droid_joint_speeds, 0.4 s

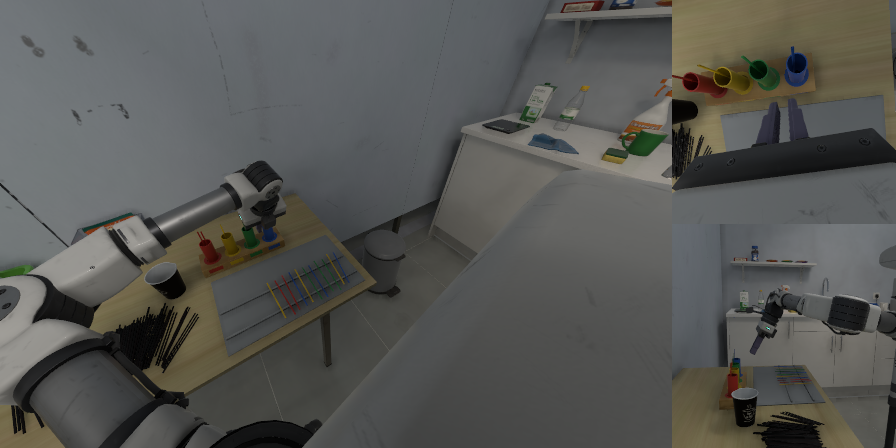R joints -28 100 84 110 106 87 102, 755 -223 140, 46 -3 -89, -8 -100 0, 13. Torso joints 519. Base. Camera 234 -56 570, 58 -50 -64, -66 -75 0

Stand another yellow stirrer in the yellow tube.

[-0.02, -0.11, -0.02, -0.25, -0.57, 0.21, 0.31, 0.88, 0.000, 0.000, 0.000, 0.000]
